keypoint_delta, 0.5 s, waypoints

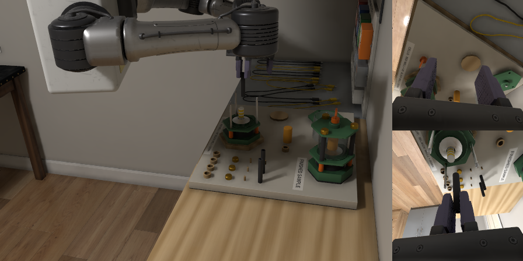R 110 478 1196, -8 95 -29, 97 0 -26, 11. L 183 554 1411, 0 100 0, 100 0 8, 61. Base. Camera 728, -3 48 88, 100 6 0

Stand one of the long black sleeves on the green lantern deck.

R481483553505499499496499501 L500500500 B500500500
